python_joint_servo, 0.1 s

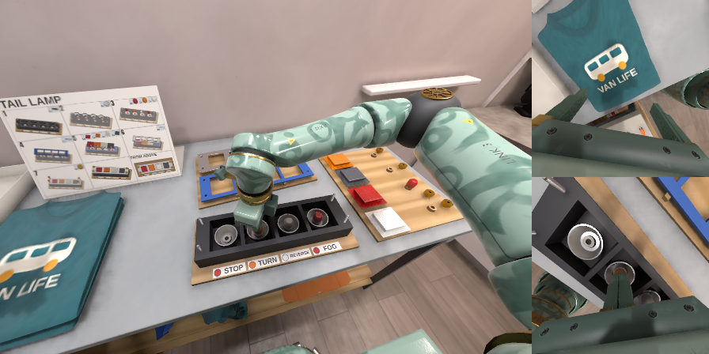R joints 107 24 -99 116 -121 98 5, 425 -53 849, 1 0 -100, 84 -54 1, 0. L joints 113 83 -77 110 153 -141 42, 424 445 993, 0 0 -100, -66 -75 0, 110. Torso joints 209. Base. Head -14 46. Camera 203 -19 1244, 68 -17 -72, -25 -97 0
right.servo_j([1.875, 0.413, -1.726, 2.026, -2.116, 1.712, 0.083])
right.gripper.move(0.000)
left.servo_j([1.964, 1.450, -1.346, 1.922, 2.666, -2.456, 0.728])
left.gripper.move(0.110)
torso.move(0.209)
base.move(0.000, 0.000, 0.000)
head.move(-0.249, 0.797)

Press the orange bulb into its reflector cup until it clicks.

right.servo_j([1.890, 0.420, -1.717, 2.033, -2.102, 1.723, 0.077])
right.gripper.move(0.015)
base.move(0.000, 0.000, -0.001)
